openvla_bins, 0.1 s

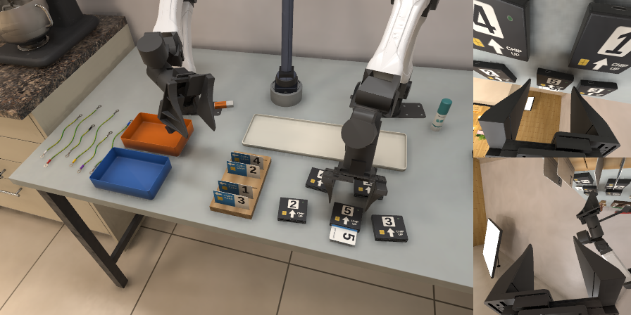R -85 -62 781, 63 63 -46, 72 -25 64, 75. L 252 101 784, -13 97 22, 94 19 -29, 75. Camera 692, -10 -68 -72

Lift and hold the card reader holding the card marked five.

128 128 128 128 128 128 255 128 132 129 128 128 128 255
